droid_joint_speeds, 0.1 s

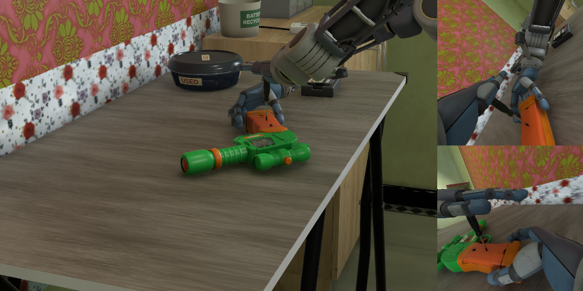R joints 31 80 31 43 42 68 -39, 863 -173 27, -26 85 -45, 96 29 0, 66, tips 13 0 105, 20 79 105, 5 78 106, -8 34 57. L joints -4 52 18 81 100 22 -131, 851 -155 73, 27 -32 -91, -58 69 -42, 25, tips 47 -87 63, 22 -120 81, 4 -129 85, -15 -121 82. Torso joints 398. Camera 664 1171 446, 19 -93 -33, -98 -20 -2

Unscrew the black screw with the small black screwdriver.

[0.00, 0.00, -0.02, -0.22, -0.03, 0.17, 0.14, 0.18, 0.000, 0.000, 0.000, 0.000, 0.000, 0.000, 0.000, 0.000, 0.000, 0.000, 0.000, 0.000, 0.00, 0.00, 0.00, 0.00, 0.00, 0.00, 0.00, 0.69, 0.000, 0.000, 0.000, 0.000, 0.000, 0.000, 0.000, 0.000, 0.000, 0.000, 0.000, 0.000, 0.000]
